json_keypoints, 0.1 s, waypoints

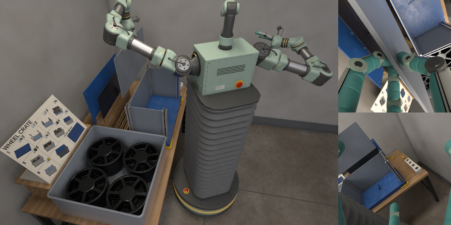R 332 -412 1236, 70 70 -13, 27 -43 -86, 142, tips 0 -82 146, 71 41 146, -71 41 146. L 455 431 1294, 1 0 -100, -45 -89 0, 0, tips 0 11 145, 6 -4 144, -3 -4 145. Base. Camera -876 507 1892, 71 -17 -68, -25 -97 -3
{"right": {"points": [248.6, -496.1, 1252.5, 310.2, -376.6, 1306.1, 354.6, -446.9, 1166.9], "thumb": [0.0, -81.7, 146.4], "index": [71.4, 41.4, 146.4], "middle": [-71.1, 40.8, 146.2]}, "left": {"points": [453.7, 431.5, 1414.2, 450.2, 422.4, 1294.2, 459.3, 440.6, 1294.2], "thumb": [0.0, 11.4, 145.4], "index": [6.3, -4.3, 143.6], "middle": [-3.4, -4.3, 145.2]}, "base": [0.0, 0.0, 0.000]}

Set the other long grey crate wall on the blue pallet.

{"right": {"points": [248.0, -496.7, 1252.3, 309.7, -377.1, 1306.0, 354.1, -447.4, 1166.8], "thumb": [0.0, -82.5, 146.9], "index": [71.3, 41.3, 146.5], "middle": [-71.1, 40.7, 146.3]}, "left": {"points": [411.2, 347.2, 1414.5, 399.1, 322.9, 1294.5, 422.9, 371.6, 1294.5], "thumb": [0.0, -16.7, 125.8], "index": [-23.6, 13.6, 115.3], "middle": [27.2, 15.7, 112.6]}, "base": [0.4, 0.0, -0.001]}
